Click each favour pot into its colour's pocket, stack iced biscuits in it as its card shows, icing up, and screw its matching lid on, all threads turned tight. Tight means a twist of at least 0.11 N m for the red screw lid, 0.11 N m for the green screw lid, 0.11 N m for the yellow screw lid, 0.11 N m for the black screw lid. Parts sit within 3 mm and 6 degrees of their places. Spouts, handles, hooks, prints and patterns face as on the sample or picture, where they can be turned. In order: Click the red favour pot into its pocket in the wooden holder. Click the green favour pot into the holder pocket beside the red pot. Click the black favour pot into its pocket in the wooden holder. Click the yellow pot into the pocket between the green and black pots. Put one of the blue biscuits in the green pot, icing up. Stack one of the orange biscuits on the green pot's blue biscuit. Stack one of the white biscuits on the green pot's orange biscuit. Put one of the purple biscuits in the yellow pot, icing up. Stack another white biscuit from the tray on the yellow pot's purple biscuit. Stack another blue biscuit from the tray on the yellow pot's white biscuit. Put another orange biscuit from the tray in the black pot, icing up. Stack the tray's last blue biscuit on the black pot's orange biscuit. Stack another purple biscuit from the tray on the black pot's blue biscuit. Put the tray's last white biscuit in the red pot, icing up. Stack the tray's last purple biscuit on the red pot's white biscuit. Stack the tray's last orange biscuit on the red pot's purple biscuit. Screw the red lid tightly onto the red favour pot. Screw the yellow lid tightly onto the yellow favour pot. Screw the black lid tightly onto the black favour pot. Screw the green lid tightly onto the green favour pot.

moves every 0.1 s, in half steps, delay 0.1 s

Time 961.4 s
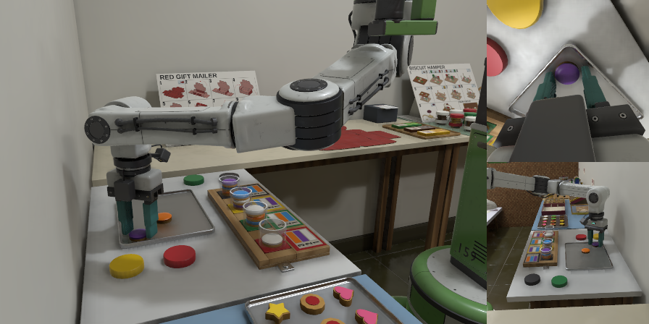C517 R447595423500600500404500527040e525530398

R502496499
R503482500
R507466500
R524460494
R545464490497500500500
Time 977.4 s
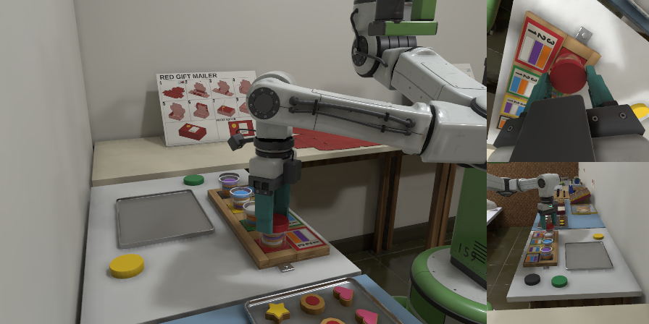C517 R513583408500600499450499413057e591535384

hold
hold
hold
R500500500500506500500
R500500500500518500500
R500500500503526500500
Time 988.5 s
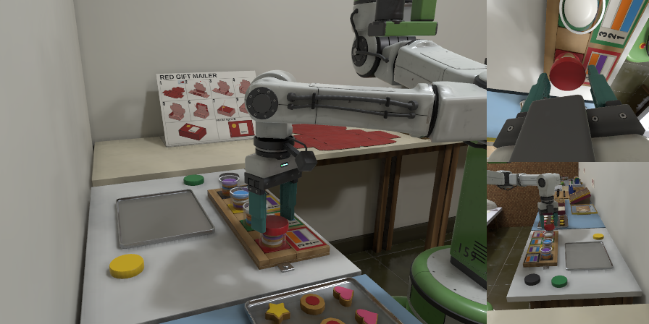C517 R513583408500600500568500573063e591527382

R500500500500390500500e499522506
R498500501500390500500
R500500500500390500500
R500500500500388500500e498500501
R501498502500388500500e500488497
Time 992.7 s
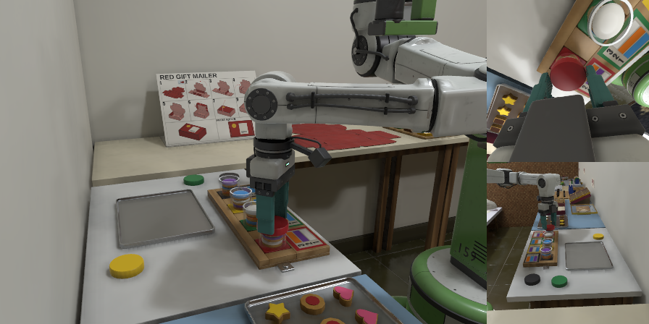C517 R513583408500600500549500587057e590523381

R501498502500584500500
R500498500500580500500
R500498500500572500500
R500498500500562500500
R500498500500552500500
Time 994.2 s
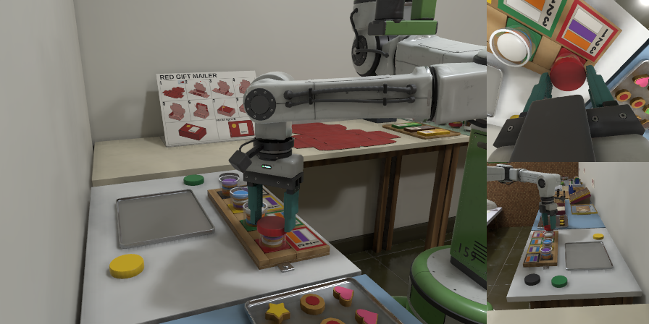C517 R513583408500600500585500447057e590517380

hold
R500500500500496500500
hold
hold
hold
R500500500500510500500
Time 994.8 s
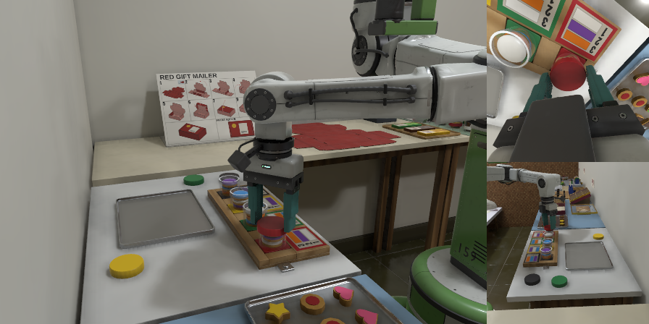C517 R513583408500600500586500448057e590517380

R500500500500524500500
R500500500500530500500
R500500500500526500500
R500500500500516500500
hold
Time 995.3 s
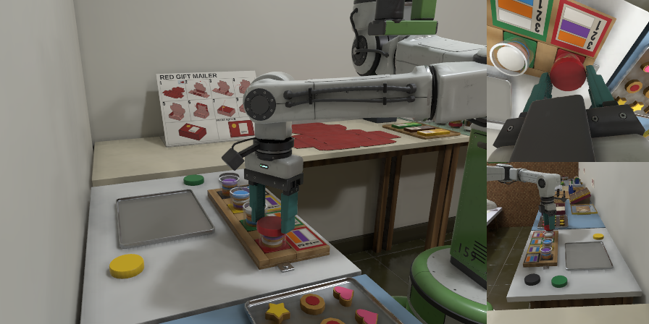C517 R513583408500600500574500433057e589517380

hold
R500500500500502500507
hold
hold
hold
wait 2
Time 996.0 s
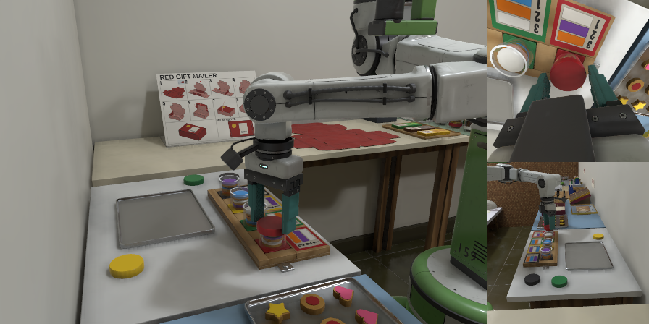C517 R512583408500600500573500432065e589517380

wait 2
R500482500
R498466501501500502500e503496500
R489462499e494498499
R474470495500494500500e476510498
R454484490500470500500e454528500
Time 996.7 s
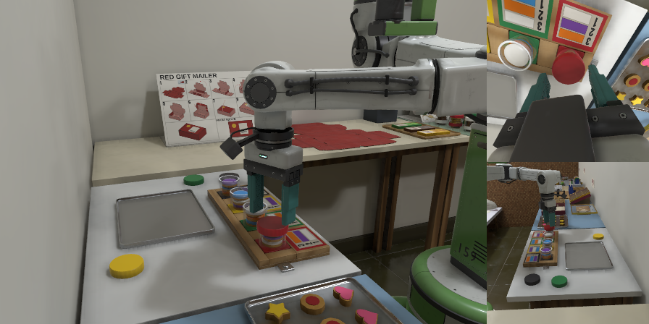C517 R512578408500600500573501432064e589516380

R436502489500442500500e442536500
R421514485500420500500e426528502
R411518483498410501500e420520504
R407520481498406501500e413518509
R407520481498406501500e416516512
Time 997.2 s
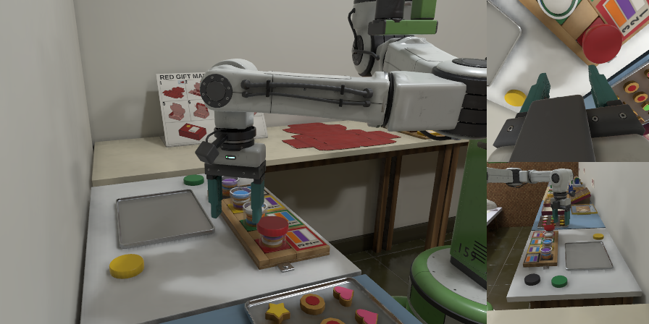C517 R494578404500600500598500480065e573523380

R407520481498406501500
R407520481498406501500
R407520481498404501500
R407520481498406501500e416508529
R408520482498408501500e417504533
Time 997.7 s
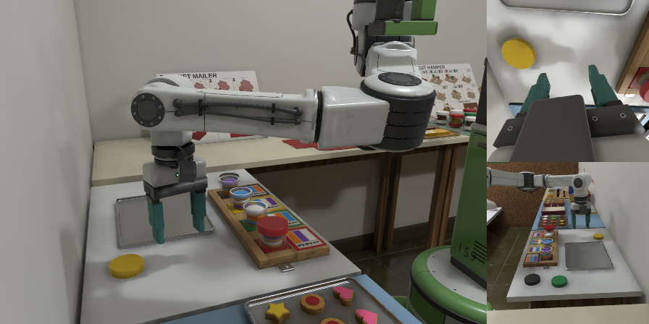C517 R469584399500600500578500563065e550528385

R414518483498414501500e421500535
R433514486500434503500
R456508489500456503500
R478502494498476501500
R492500499
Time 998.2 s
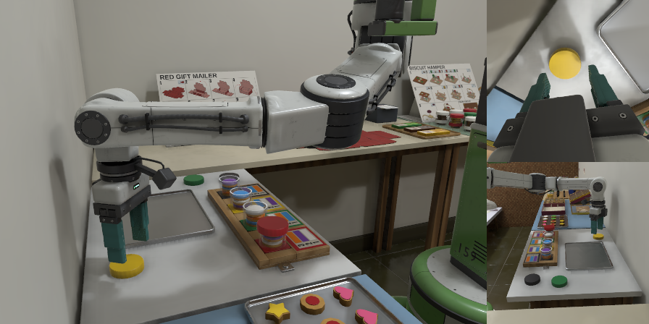C517 R450588395501600500522500598064e532529393

hold
hold
R502510499
R502520499
R502528499
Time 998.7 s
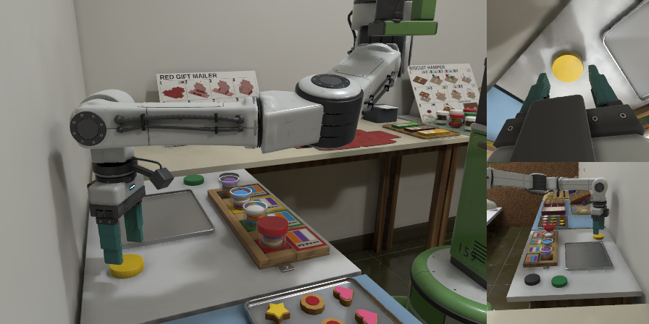C517 R449589395500600500518500598064e531529394

R500528500
R500526500
R500518500
R500510500
hold
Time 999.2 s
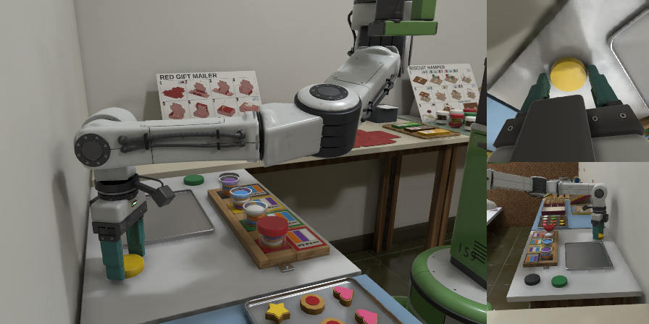C517 R449596395500600500518500598064e531532395

hold
hold
R500498500500500500492
hold
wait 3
R501500502500500500497
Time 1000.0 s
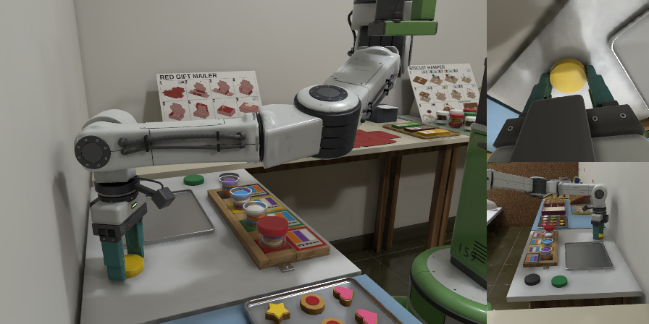C517 R449597395500600500518500598058e531533395

hold
hold
R500500500500500500496
R500500500500500500508
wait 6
R501484502
R506468508500496500500
R524464527500474500500e525488483
R544470547500448500500e540502479
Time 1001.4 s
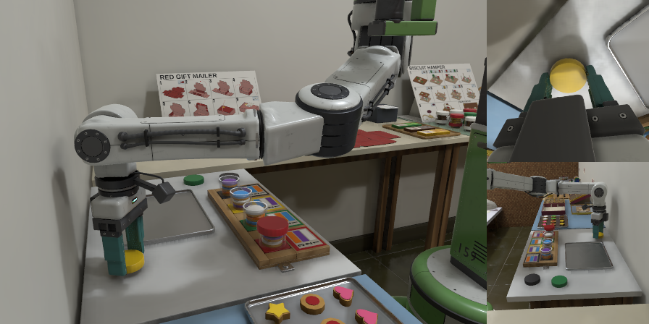C517 R449593395500600499517500599058e532532394

R559474563500428500500e545512480
R566476573503416500500e548520483
R570476578502410499500e544526489
R571476579502408499500e536530495
R572476581502408499500e532532498
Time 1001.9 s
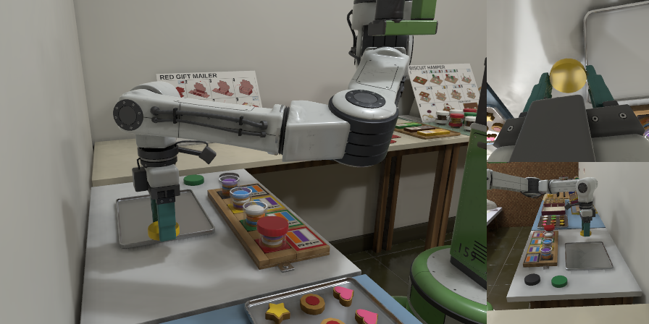C517 R464586412500600499454500589058e543535389

R573476582502408499500e525536503
R571476582502408499500e519538508
R572476581502406499500e513540513
R571478579502408499500e506544518
R567480577502412499500e499544521
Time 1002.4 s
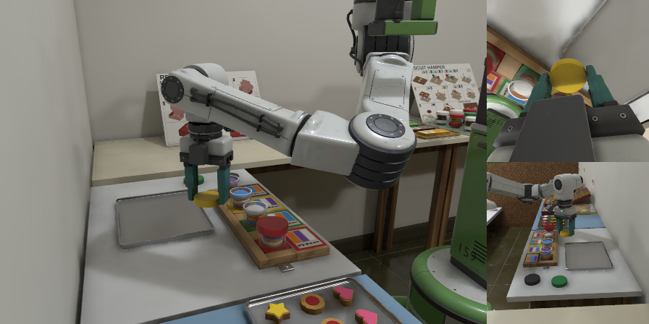C517 R483580433500600500403500523058e550544390

R558488566502424499500e495522514
R549500553500438500500e497496500
R531514534500454500500e501482492
R515522519502468499500e504482489
R506516508502482499500e504490495
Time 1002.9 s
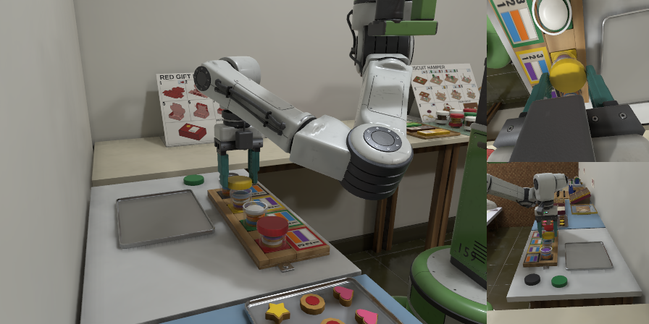C517 R497579449499600500408499461058e550548392

Re502496499
hold
hold
R500500500
R499504498
R499508498
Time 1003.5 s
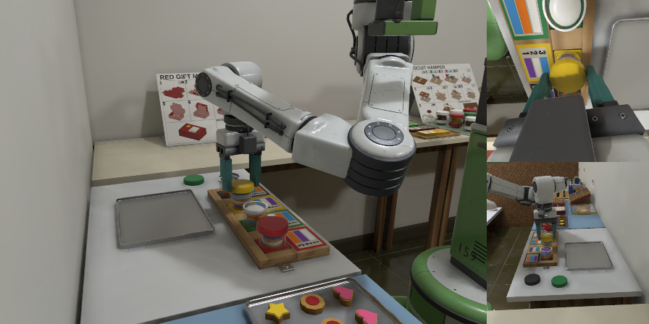C517 R498581450500600500411500454058e551546391

R500510500
R500510500
R500510500
R500506500500506500500
R500504500500522500500
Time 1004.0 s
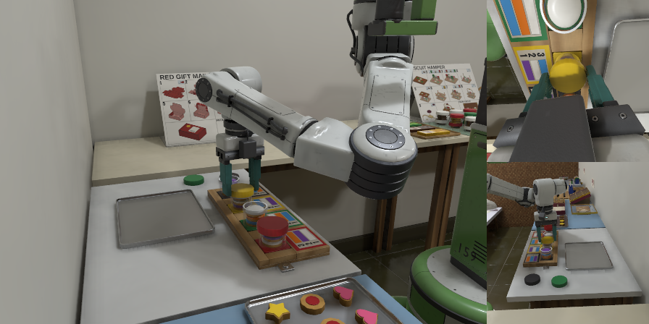C517 R497583450500600500411500454058e552548392

R500502500500536500500
R500500500500542500500
R500500500500540500500
R500498500500532500500
R500498500500520500500
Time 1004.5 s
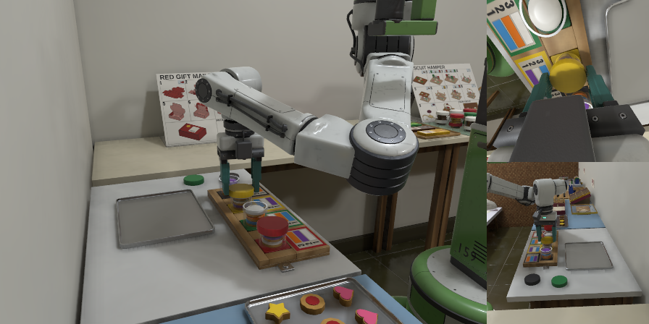C517 R497583450500600500402500481058e551545390

hold
hold
R500498500500502500500
R500498500498508501500
R500498500498514501500
